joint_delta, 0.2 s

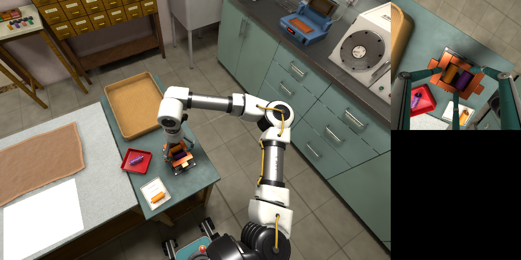R joints 112 42 -94 101 -79 94 56, 514 -119 88, 1 0 -100, -100 -5 -1, 80, tips 0 -47 199, 41 23 198, -40 23 199. Torso joints 248. Camera 150 -36 895, 45 -22 -86, -44 -90 0

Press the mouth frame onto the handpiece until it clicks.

R490500483504488481500501t500500500i500501501m499500501 T499
